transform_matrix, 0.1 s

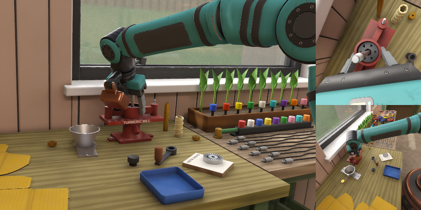R 848 253 103, 32 -29 -90, -67 -74 0, 68. Camera -184 552 372, 91 -34 -23, -34 -94 7
matrix: 0.668 -0.671 0.321 0.848 -0.603 -0.741 -0.294 0.253 0.435 0.003 -0.900 0.103; gripper: 0.068

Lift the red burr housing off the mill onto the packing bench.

matrix: 0.668 -0.671 0.321 0.848 -0.603 -0.741 -0.294 0.253 0.436 0.003 -0.900 0.105; gripper: 0.058
